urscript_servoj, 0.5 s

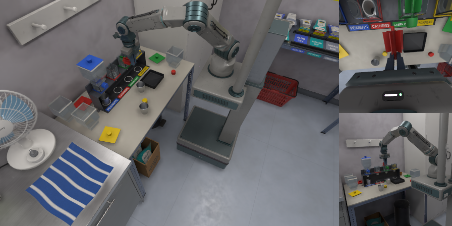R joints -69 44 -59 90 37 69 5, 523 278 236, 0 -5 -100, -2 -100 5, 7. Torso joints 550. Base. Camera -49 995 940, 26 -54 -80, -90 -43 0
servoj([-1.2125, 0.7731, -1.0330, 1.5752, 0.6459, 1.2082, 0.0796])
rq_move(240)
set_torso([0.550])
set_base([0.000, 0.000, 0.0000])

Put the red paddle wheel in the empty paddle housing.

servoj([-0.9897, 0.9446, -0.9280, 1.1130, 0.7153, 1.3913, 0.2096])
rq_move(255)
set_base([0.000, 0.000, -0.0004])
